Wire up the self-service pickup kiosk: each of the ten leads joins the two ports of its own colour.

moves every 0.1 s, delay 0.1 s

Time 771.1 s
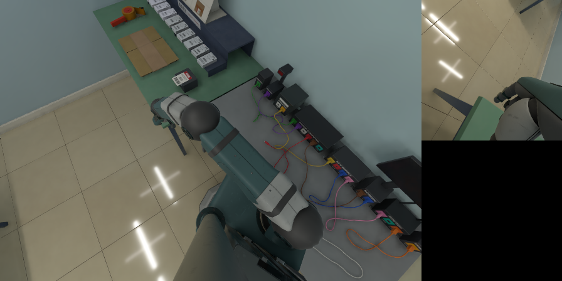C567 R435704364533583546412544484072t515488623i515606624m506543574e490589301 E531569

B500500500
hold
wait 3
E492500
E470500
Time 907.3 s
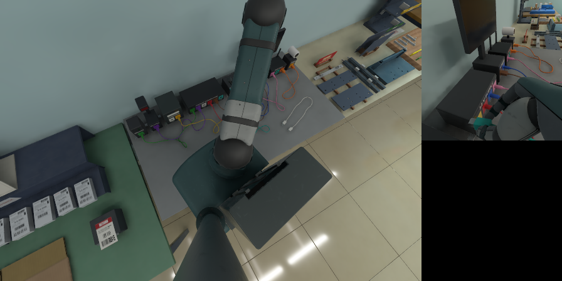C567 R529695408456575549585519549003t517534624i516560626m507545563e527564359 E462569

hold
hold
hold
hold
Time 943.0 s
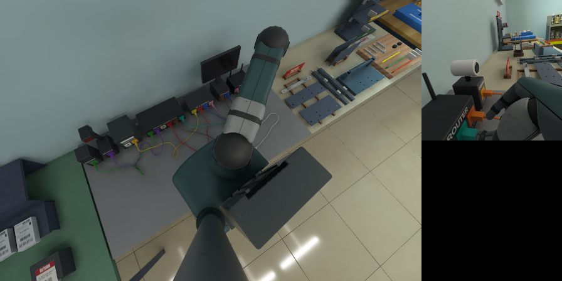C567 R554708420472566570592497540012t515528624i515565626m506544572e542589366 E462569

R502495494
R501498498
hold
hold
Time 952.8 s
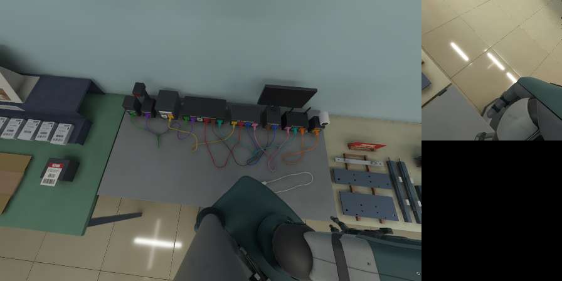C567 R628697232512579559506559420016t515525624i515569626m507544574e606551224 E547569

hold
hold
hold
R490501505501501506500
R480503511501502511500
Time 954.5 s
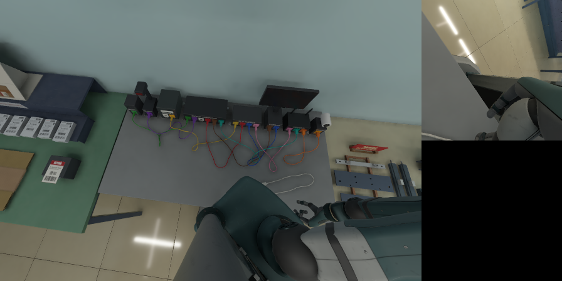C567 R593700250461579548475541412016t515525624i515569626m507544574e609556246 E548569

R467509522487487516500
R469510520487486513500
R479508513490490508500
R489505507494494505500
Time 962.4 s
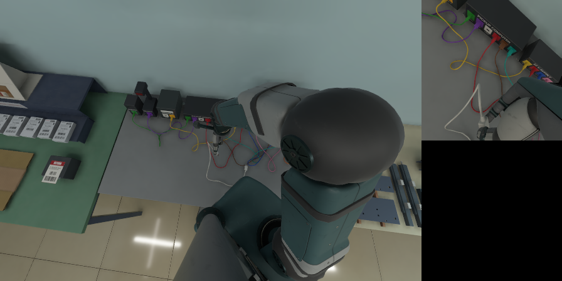C567 R500669309489576436519565574004t516533624i516559626m507545563e527541270 E548569

R491499506504492502500t502514495i503484494
R489499506505491503500t501508498i502490497
R481499510507486503500t500507498i501491497
R472500515509480504500i501491497
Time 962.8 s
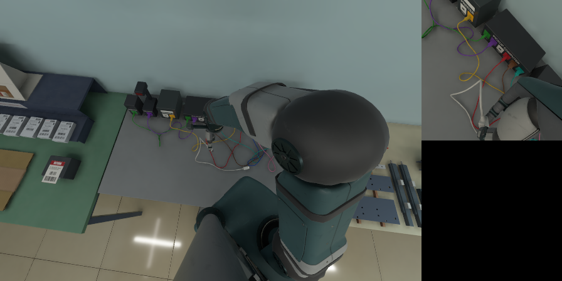C567 R494668313497580440504560580004t516533624i516559626m507545563e524541270 E548569

R467500519511475504500
R465500519512474504500t501509498i502490497
R465501519513474504500t501511497i502488496
R464501518514475504500t501513496i502486495
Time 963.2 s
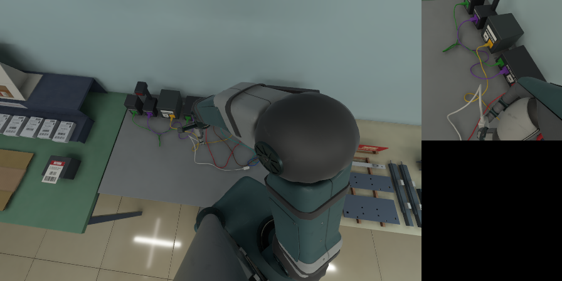C567 R482669320510588453474547584005t515532624i516559626m507545563e520543271 E548569

R464502519514475504500t501515495i502484494
R464503518515475503500t502517494i503483493
R464503518515475502500t502518494i504481493
R464504518516476502500
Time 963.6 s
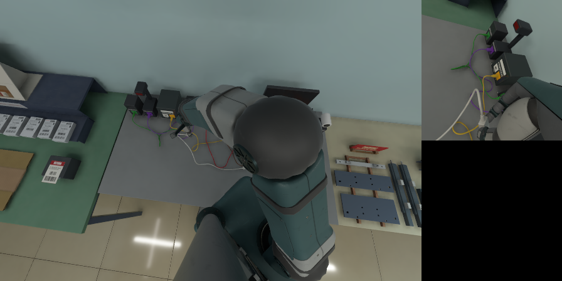C567 R468670329519596477442530576004t515533624i516559625m507545563e514547273 E548569

R464505518517476502500
R464506518518477501500i500481492
R467507517517479500500
R471507514515482500500
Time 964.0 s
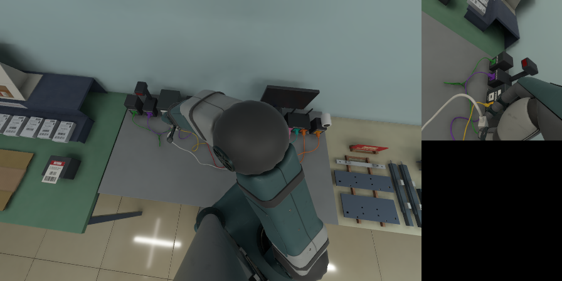C567 R454672339520598507419513557003t514533624i519558626m507545563e507552275 E548569

R480505510511488500500t504518494
R491502504t504516495i503484494
R490503505506495500500t503514496i502486495
R479507510512488500500t502508498i501492497
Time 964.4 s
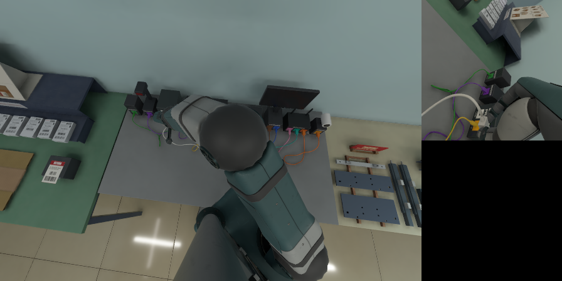C567 R445674344518595525410506542004t515533624i516558626m507545563e504557276 E548569

R469514517518483499500t501509497i501491497
R465519520520481498500t502512496i502489496
R467526520520482498500t501513496i502487495
R469535519520484498500t502515495i503485494
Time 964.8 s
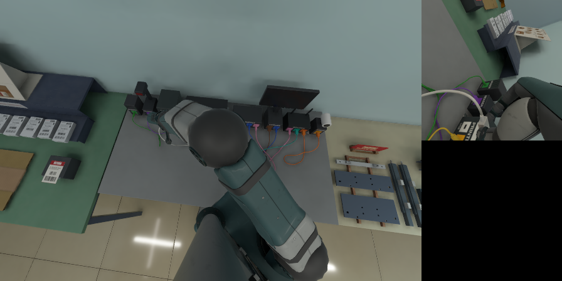C567 R434678351512587547403501523004t516533624i516559626m507545563e498565280 E548569

R476538515516489499500t502517495i503483494
R486534509509494500500t502519494i503482493
R494525504504498500500
R499516501502499500500t502515495i503484494
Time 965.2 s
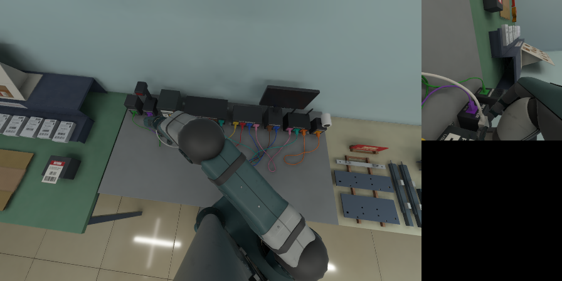C567 R425690358505575565400500508004t516533624i516559626m507545563e491582284 E548569

R500521503t501509497i502490496
R501537507500501500500t500507498i501491497
R502545512500502500500t501509498
R502537517500502501500t501509497
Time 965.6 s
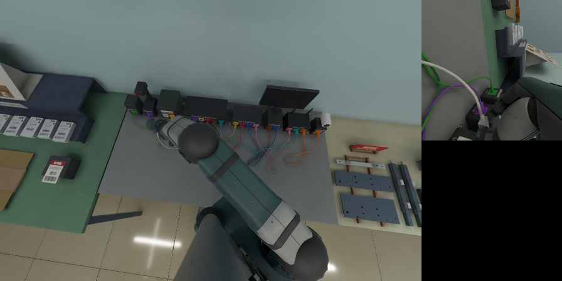C567 R424702360505574567400500507005t516533624i516559625m507545563e488592287 E548569

R502524518500502500500t501511496i502489496
R502515516500502500500t501513496i502486496
R501508512t501511497i502488496
Rt500508498i501491497
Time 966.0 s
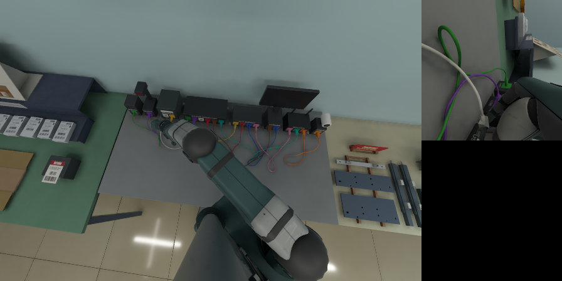C567 R425714366506574567400500509004t516533624i516559625m507545563e489605290 E548569

hold
hold
hold
R501500501t501513496i502488496
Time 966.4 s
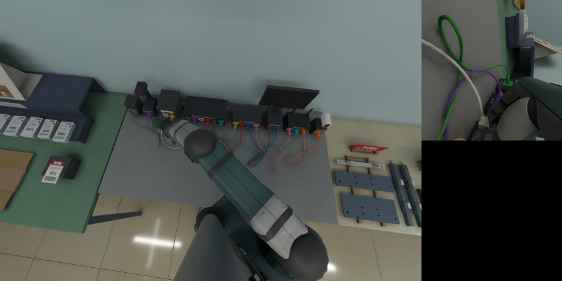C567 R425715369507574567401500510005t515532624i516559625m507545563e489607291 E548569

R501500503501500500500t502515495i503486495
R501500503i503485495
R501500503502500500500
R501500503
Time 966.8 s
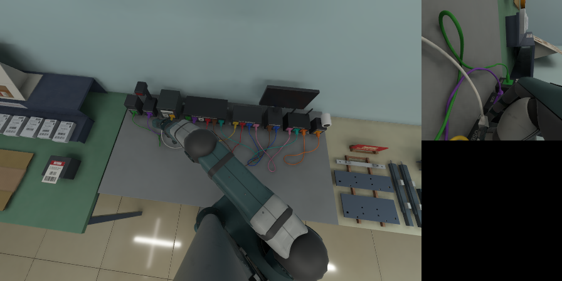C567 R425715369507573568401500510004t516533624i517559626m507545563e489607291 E548569

R501500504502500500500
R500499503
R500499503501500500500
R500500503501500500500
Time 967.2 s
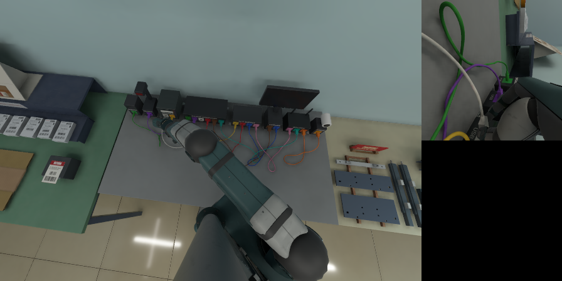C567 R425715371507572569400500510004t516533624i517559626m507545563e490608291 E548569

R501500503
R501500503
R501499503
R501500502
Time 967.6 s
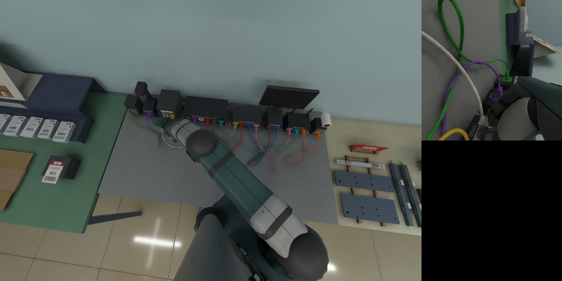C567 R425715372507571570400500510004t516533624i517559626m507545563e490609292 E548569

R501499501
R500500501
R499500502
hold
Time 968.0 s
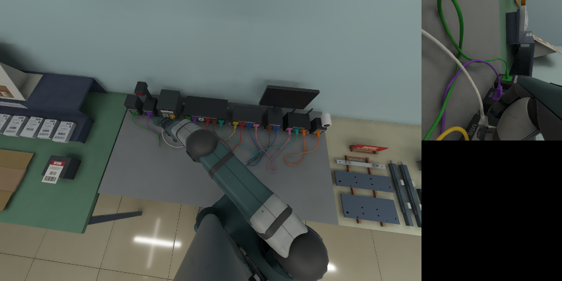C567 R425715373507571570401500510004t516533624i517559626m507545563e490610292 E548569

R501500502500501501500
R501500502
R501500503
Rt503518494i502481492
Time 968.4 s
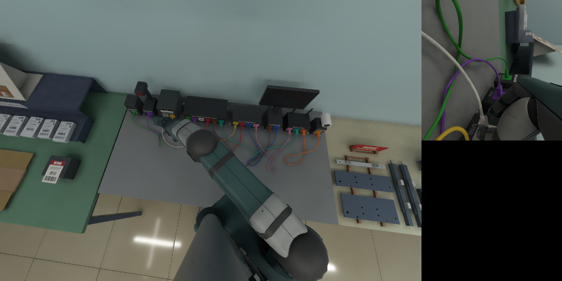C567 R426715374507571570401499511004t516533624i517559626m507545563e490610292 E548569

Rt503521493i503478491
Rt503524491i504475489
Rt503527489i506473487
Rt503529487i506470485
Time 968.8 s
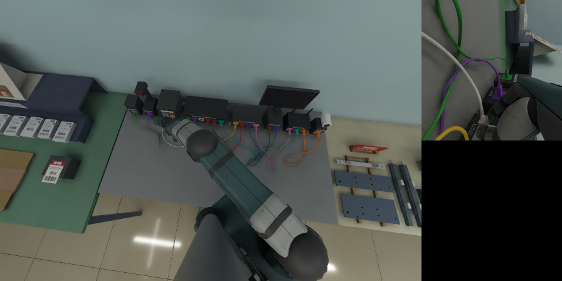C567 R426715374507571570401499511003t517534624i516558626m507545563e490610292 E548569

Rt503531486i506469484
R501500502
R501500503
hold
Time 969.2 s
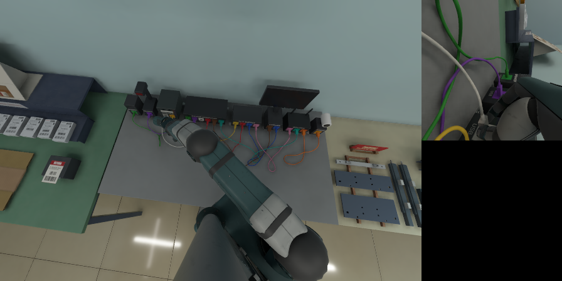C567 R426715374507571570401499511003t517534624i516558626m507545563e490610292 E548569

R501500504
R501500505
R501500506
R501500506500501500500
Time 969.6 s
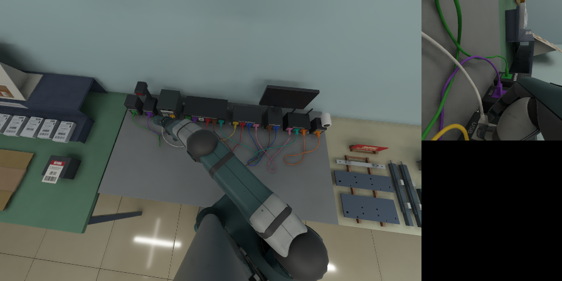C567 R426715375507571570401499511003t517534624i516558626m507545563e490611292 E548569

R501500506
R501500506
R501500507
hold
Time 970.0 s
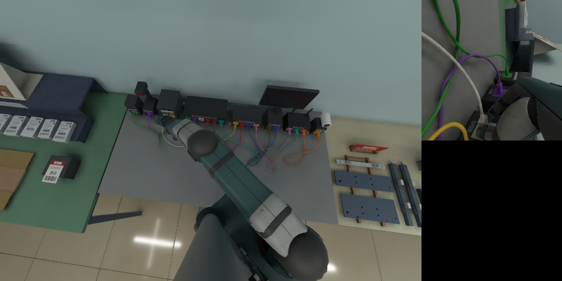C567 R426715376508572569401499512003t518534624i517558626m507545563e491612293 E548569

hold
hold
R500502506
R498503506
R498503506t500530486
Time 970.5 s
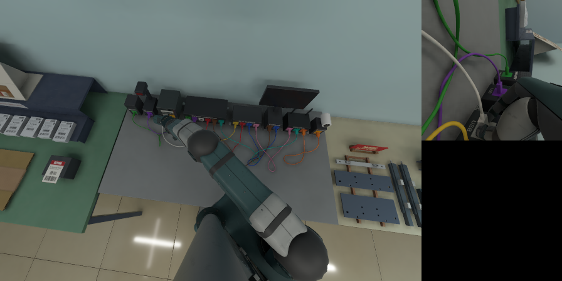C567 R426715377508571570401499512003t518534624i517558625m507545563e491612293 E548569

hold
R501501506
R503500506
hold
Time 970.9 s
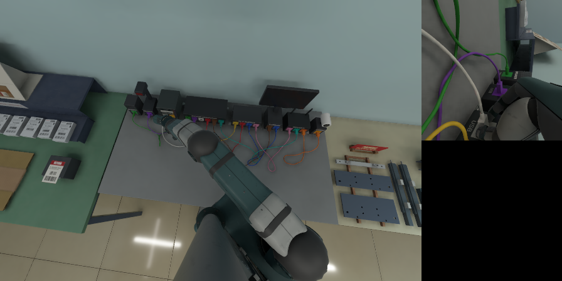C567 R425716377508571570401499512003t518533624i517557625m507545563e491613293 E548569

R502500506
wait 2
R501500501t500528488i505473487
R501500498t499521492i503480491
R501500498t500507498i501493498
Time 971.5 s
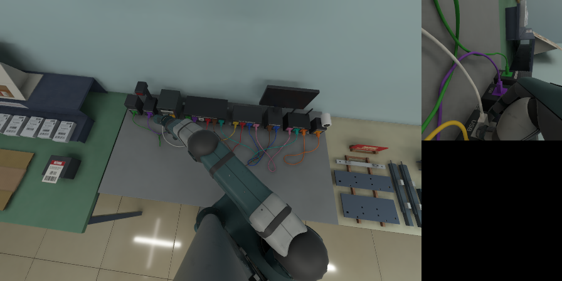C567 R426715377508571570401499512003t517533624i516557625m507545563e491612293 E548569

R501499499500500500500t501499500i501500500
Rt501496500i500502500
Rt501495500i500503499
hold
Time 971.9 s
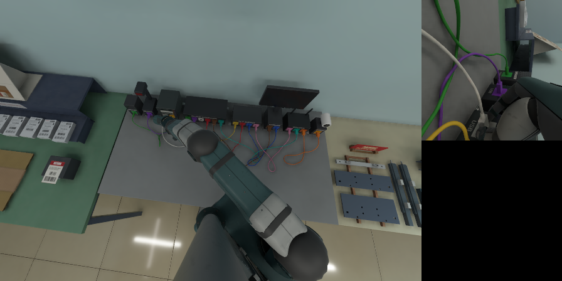C567 R426715376507571570401499512007t517531624i516560626m507545563e491612292 E548569

Rt500499500
hold
R500500498t499500500i500502500m500498503
R500501489500499500500t498500500i499502500m500499504
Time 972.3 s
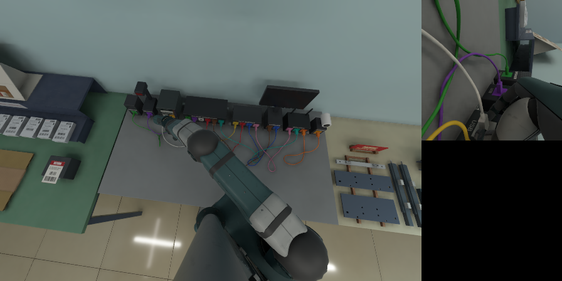C567 R426715376507571570401499512011t517528624i516563625m507545563e491612292 E548569

R499501480500498500500m500499507
R499501484500498500500m500501505
R499500493m500500503
R500500499m499500502
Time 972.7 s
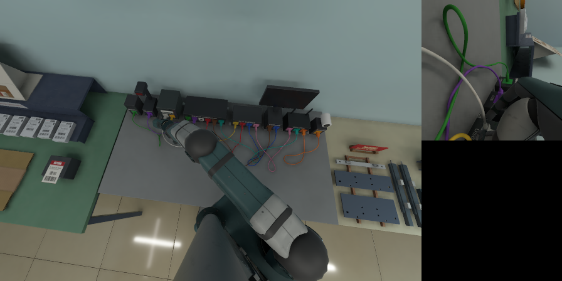C567 R425716370506571570400499510011t516528624i515565625m507544570e489609291 E548569

Rt499504500i500497500m499499505
hold
Ri500497500m500500503
Rt500503500i500496500
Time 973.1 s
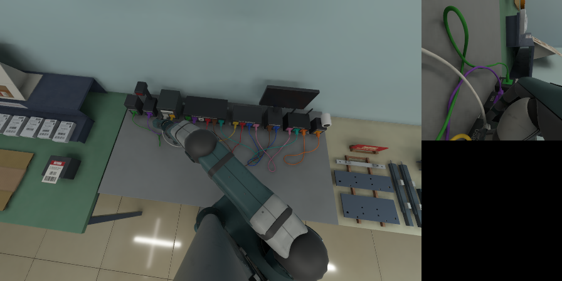C567 R425716370506571570400499510007t515531624i515563625m506543574e489608291 E548569

Rt500503500
Ri500496500
Rt500503500i500496500
Rt500503500i500496500
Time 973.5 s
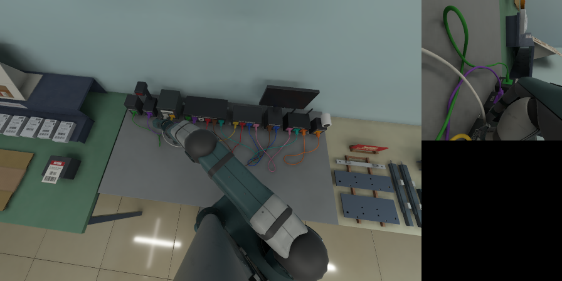C567 R425716370506571570400499510001t515534624i516558625m506543575e489608291 E548569

Rt500503500i501496500
Rt500503500i500501500
Rt500503501i500501500
Rt500503501
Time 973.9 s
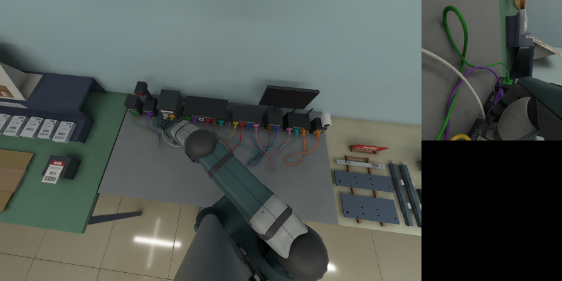C567 R425716370506571570400499510000t515538624i516557626m506543575e489608291 E548569

Rt500502499i500496499
Rt501511496i502486496m500500497
Rt502519492i504479492
Rt502521492i504478491m500500497
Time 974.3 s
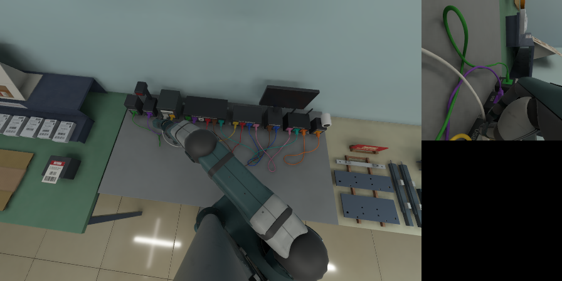C567 R425716370506571570400499510000t515539624i516555625m506543573e489608291 E548569

Rm500500497
Rt502521491m500500497
Rm500500497
Rm500500497
Rm500500497
hold
Rm500500497
R500500501
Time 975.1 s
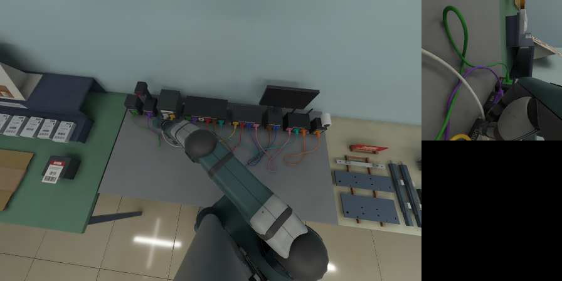C567 R425716370506571570400499509000t516539624i516554626m506544566e489608291 E548569

R501500502
R501500503m500501498
R501500504
R501500506500500500500
R501500507
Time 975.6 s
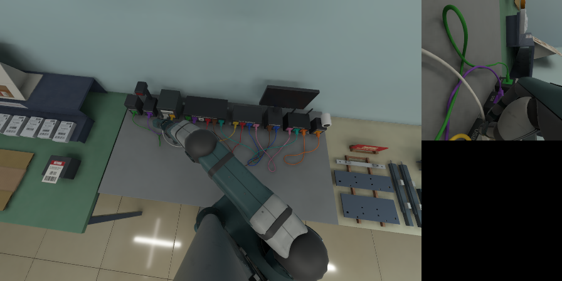C567 R425716371506572570400499510000t516539624i517554626m506544563e490609292 E548569

R501500509500501500500
R501501509
R501501510
R500501511
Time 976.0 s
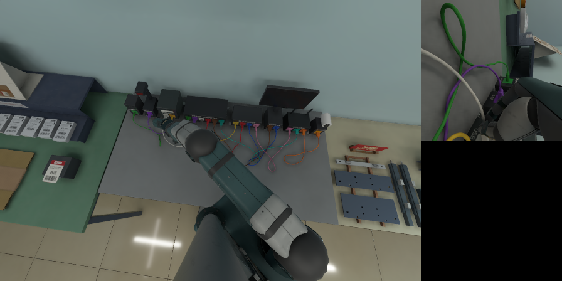C567 R426716372507572569401500510000t517540624i517554626m506545563e490609292 E548569

hold
R502501510
R504501510
R503501510
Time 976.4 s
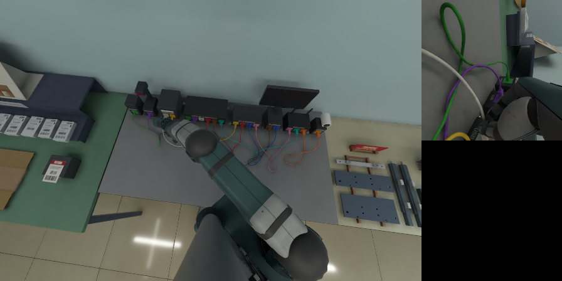C567 R426716372507572569401500510000t517540624i517554626m506545563e490609293 E548569

R502501510
R501501510
hold
R501501510
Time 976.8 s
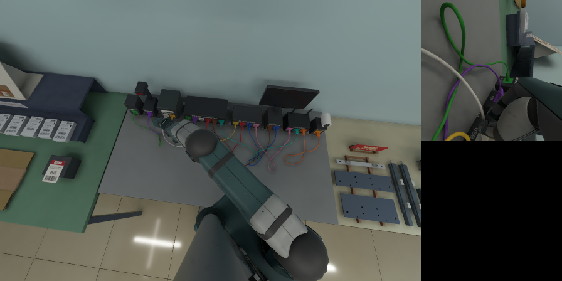C567 R426716372507572569401500510000t518540624i517555626m506545563e490609293 E548569

hold
R501501509
R501501504501500501500
R501501499501499501500t500520492
R501502498501499500500t500513495i502486494m500500502
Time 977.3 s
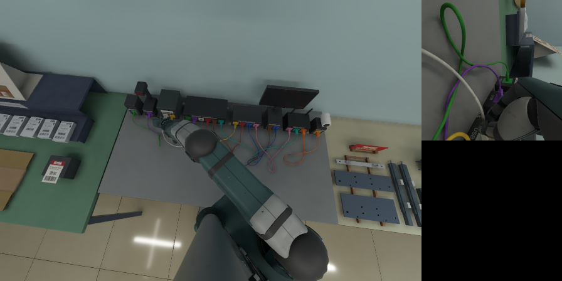C567 R425716371506572569401499510000t517540624i517555626m506545563e490609292 E548569

R501501500t499499499i500500498m500499507
R500500500t498489500i498510499
R499500500t498487501i498511500m500499508
Rt498488501i498511501m500500505
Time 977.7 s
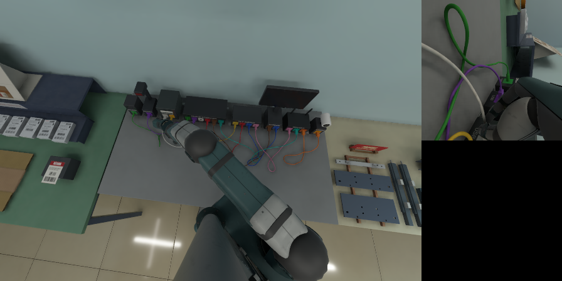C567 R425716370506571570400499509002t516534624i516560625m506544569e489609291 E548569

Rt500495500i500504500m500500503
Rt500499500m500500502
R501500500i500499500
hold
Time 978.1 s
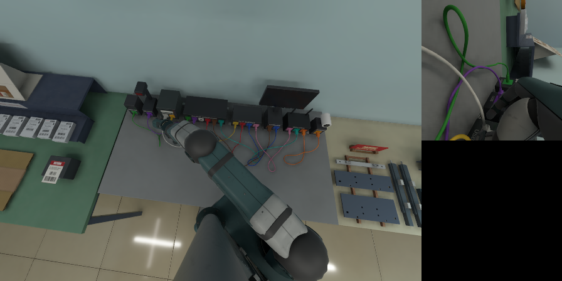C567 R425716370506571570400499509013t515527624i515566625m506543574e489609291 E548569

R501499500
R501497498
R500495496
R499492493500499500500
R499491491
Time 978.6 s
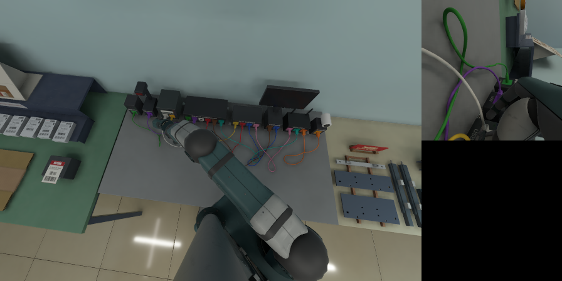C567 R425715370506571570400499509013t515527625i515566625m506543574e489607291 E548569

R500488488500499500500
R499485486500498500500
R499485485
R499487486500498500500
